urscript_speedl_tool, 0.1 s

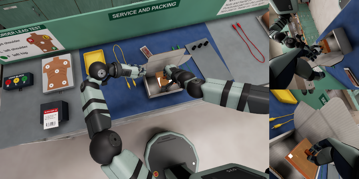R 162 653 277, 2 100 0, -24 0 97, 7, tips 12 29 104, 20 49 105, 5 49 105, -8 36 47. L -1 560 281, 33 64 69, -90 0 43, 48, tips 13 -9 105, 20 -69 106, 5 -70 105, -8 -34 56. Base. Camera 779, -2 95 30, 100 2 0

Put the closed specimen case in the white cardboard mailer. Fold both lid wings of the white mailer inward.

speedl(in_tool([0.002, -0.001, 0.099, 0.00, 0.00, 0.00]), a=5) # right
rq_move(255) # right
set_thumb([0.000, 0.000, 0.000]) # right
set_index([0.000, 0.000, 0.000]) # right
set_middle([0.000, 0.000, 0.000]) # right
set_ring([0.000, 0.000, 0.000]) # right
speedl(in_tool([0.000, 0.000, 0.000, 0.00, 0.00, 0.00]), a=5) # left
rq_move(104) # left
set_thumb([0.000, 0.000, 0.000]) # left
set_index([0.000, 0.000, 0.000]) # left
set_middle([0.000, 0.000, 0.000]) # left
set_ring([0.000, 0.000, 0.000]) # left
set_base([0.000, 0.000, 0.00])
